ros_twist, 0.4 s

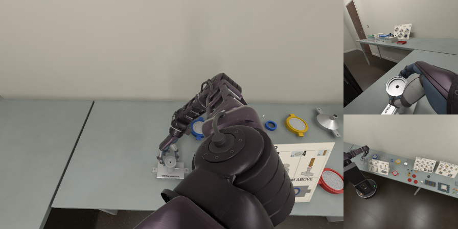R 268 -263 958, -57 43 -70, 60 80 0, 45, tips 12 8 105, 19 66 105, 6 66 105, -8 34 48, -18 35 43. Base. Head -52 53. Camera 97 -63 1643, 38 -47 -80, -78 -62 0

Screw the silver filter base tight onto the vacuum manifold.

twist: {linear: {x: -0.003, y: -0.007, z: 0.000}, angular: {x: 0.00, y: 0.00, z: -1.41}}
gripper: {position: 0.031}
thumb: {thumb_x: 0.002, thumb_y: 0.003, thumb_z: -0.002}
index: {index_x: 0.000, index_y: 0.000, index_z: 0.000}
middle: {middle_x: 0.000, middle_y: 0.000, middle_z: 0.000}
ring: {ring_x: 0.000, ring_y: 0.002, ring_z: -0.003}
little: {little_x: 0.000, little_y: 0.000, little_z: 0.000}
cmd_vel: {linear: {x: 0.000, y: 0.000}, angular: {z: 0.000}}
head: {pan: 0.00, tilt: 0.00}
